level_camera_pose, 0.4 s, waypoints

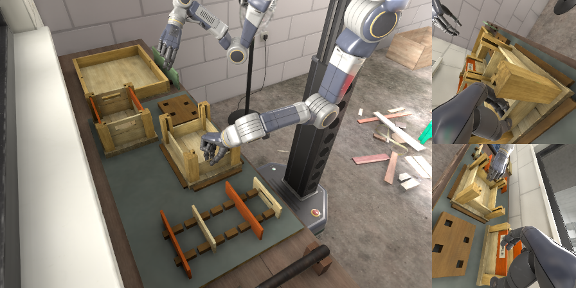R -202 522 1050, -41 91 -1, 3 0 -100, 61, tips 15 9 124, 24 84 126, 6 84 125, -10 40 66, -22 39 60. L -26 677 648, -35 92 -17, 46 1 -89, 4, tips 15 -35 124, 24 -54 125, 6 -54 125, -10 -43 56, -22 -41 51. Base. Camera 1550, -1 68 73, 100 1 0
R450631513459591499503500400061t500500500i500500500m500500500r500500500l500500500 L493669412465592483546501411004t500500500i500500500m500500500r500500500l500500500 B500500500

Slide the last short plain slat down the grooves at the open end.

R450631513459591499503500400060m500499500r500499500 L494669412465592483546500411013t500506500i500496500m500495500r500501500l501501501
